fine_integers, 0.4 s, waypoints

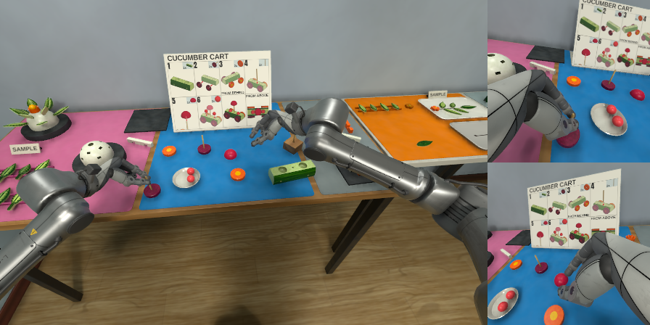R 657 -88 137, 0 71 -71, 100 0 0, 10, tips 16 32 134, 17 69 136, 7 47 80, -11 44 71. L 589 245 61, 17 -66 -73, -97 -26 1, 0, tips 17 -39 134, 18 -57 136, 7 -47 78, -11 -43 70. Base. Camera 136 -7 555, 71 -7 -70, -9 -100 0
65724,-8809,13737,-17649,-17568,-7299,966,1553,3226,13430,1661,6914,13590,661,4710,8015,-1098,4370,7138,58927,24520,6148,20376,-15612,7970,0,1672,-3945,13409,1798,-5662,13573,683,-4714,7846,-1062,-4347,6994,0,0,0

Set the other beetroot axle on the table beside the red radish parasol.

65733,-8801,13734,-17650,-17569,-7297,967,1555,3155,13431,1654,6867,13587,650,4717,8032,-1098,4370,7147,58918,24466,6497,20373,-15612,7976,0,1770,-4533,13213,1901,-5005,13391,684,-4715,7331,-1062,-4346,6592,0,-9,2
